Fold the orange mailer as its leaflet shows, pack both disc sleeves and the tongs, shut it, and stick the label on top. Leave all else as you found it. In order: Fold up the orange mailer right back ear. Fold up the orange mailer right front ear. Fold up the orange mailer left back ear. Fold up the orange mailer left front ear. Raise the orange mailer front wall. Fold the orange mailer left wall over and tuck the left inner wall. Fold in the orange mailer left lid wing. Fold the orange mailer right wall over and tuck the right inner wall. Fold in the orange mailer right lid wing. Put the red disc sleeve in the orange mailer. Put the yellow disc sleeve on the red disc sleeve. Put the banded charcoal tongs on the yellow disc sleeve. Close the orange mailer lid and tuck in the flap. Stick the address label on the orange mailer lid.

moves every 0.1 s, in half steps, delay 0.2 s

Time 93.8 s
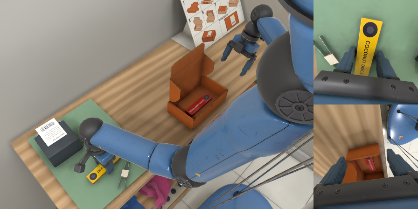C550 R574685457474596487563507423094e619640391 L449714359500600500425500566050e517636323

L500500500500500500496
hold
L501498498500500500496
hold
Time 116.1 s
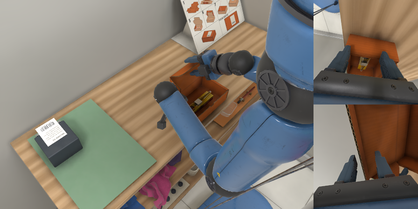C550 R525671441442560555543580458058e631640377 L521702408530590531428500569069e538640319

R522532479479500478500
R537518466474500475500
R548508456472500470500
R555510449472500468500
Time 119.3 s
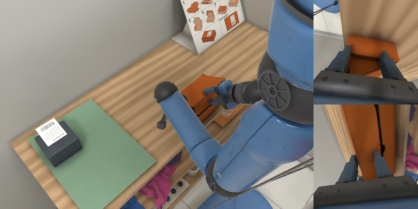C550 R545691423450569552548572450040e651636374 L521702408530590531427500569069e538640319

R498502503499500502500 L500520497
R496502505502496504500
R494500508507492508500
R494502508511494511500 L500520497
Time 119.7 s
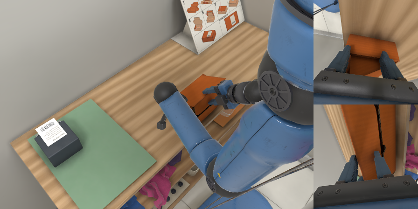C550 R545691423448568552548573451040e651636374 L521702408530590532427500569069e538640319

R495506506514498514500
hold
R495502503503500502500
hold
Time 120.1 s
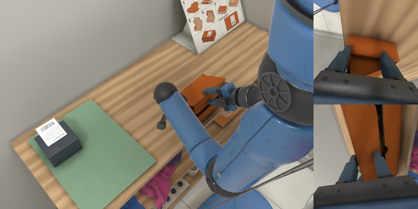C550 R545692424442559555543580459040e653635373 L521702408531590532427500569069e538640319

hold
R495506506493500492500
R493510505486500486496
R496512502487500487500
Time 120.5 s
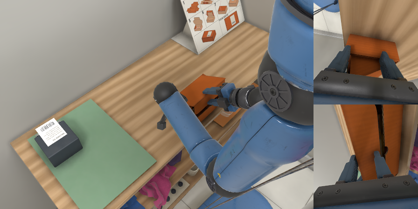C550 R545692424443561554544579458040e653635373 L521702408531590532427500569069e538640319

R499514502490500490492
R499514502484502482500
R502512501475500473511
R505514497471500469500
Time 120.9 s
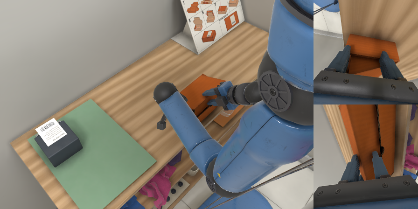C550 R545694423450572548552569449033e649637373 L521702408531590532427500569069e538640319

R508516493470500466513
R508514493463500460500
R506510492456500455500
R504508495459498455500
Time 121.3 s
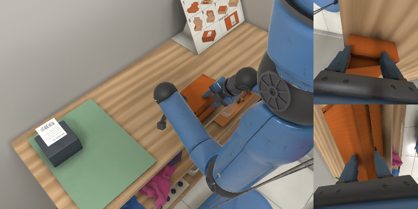C550 R547697422471592528566540436045e637639375 L521702408531590532427500569069e538640319

R502510497463498460500
R501514498474500472500
R500518500486500486500
R500518500494500495500
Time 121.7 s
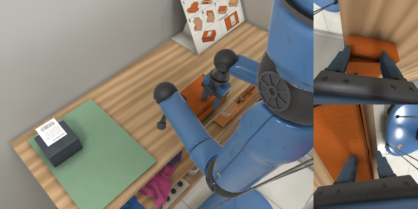C550 R548699421497600503572504431045e620641382 L521702408531590532427500569069e538640319

R500514500
hold
R499504502
hold
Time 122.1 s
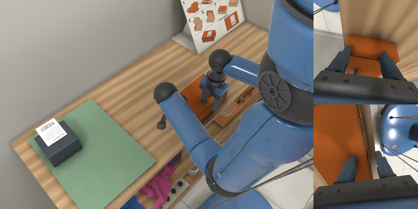C550 R548701420499600500572501431046e619641383 L521702408531590532428500569069e538640319

hold
R499482502 L495484496496498505500
R500460503500498500500 L485452490494494508500
R508454506504494501500 L452438480490478515500
R518458509508492503540 L420450462485460522480
